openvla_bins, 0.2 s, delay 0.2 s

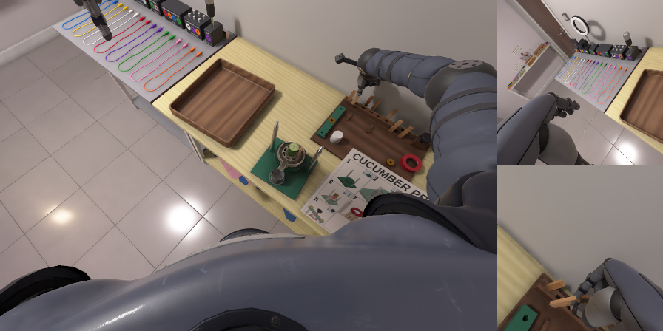R 456 -301 830, 17 51 84, 60 -73 33, 0, tips 15 39 124, 17 56 125, 7 44 64, -10 41 57, -22 41 51. L -272 -277 373, 0 40 92, 46 82 -36, 96, tips 15 12 123, 21 -106 124, 4 -106 125, -13 -107 122, -28 -104 102. Base. Head -12 66. Camera 753, 0 -41 -91

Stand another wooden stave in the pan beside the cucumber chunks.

122 131 119 129 130 133 0 128 128 128 128 128 128 128 128 128 128 129 127 128 128 128 128 128 128 128 128 128 255 128 128 128 128 128 128 128 128 128 128 128 128 128 128 128 128 128 128 128 128
